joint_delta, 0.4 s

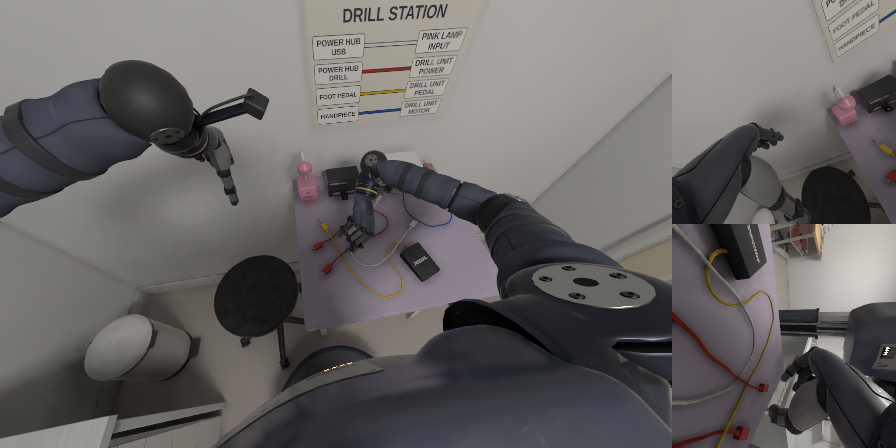R joints 45 45 -57 86 -66 101 19, 412 -169 74, -3 71 -71, -100 -4 0, 23, tips 15 21 124, 15 73 126, 6 44 74, -10 40 66, -21 39 59. L joints 93 29 -77 115 61 -98 81, 503 49 305, 0 0 -100, -100 0 0, 96, tips 15 12 123, 21 -106 124, 4 -106 125, -13 -107 122, -28 -104 102. Torso joints 734. Camera 118 -27 615, 54 -21 -82, -36 -93 0

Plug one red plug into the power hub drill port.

R613389324462498557400501t500500500i500500499m500500500r500500500l500500500 L501499501500501499500500 T499
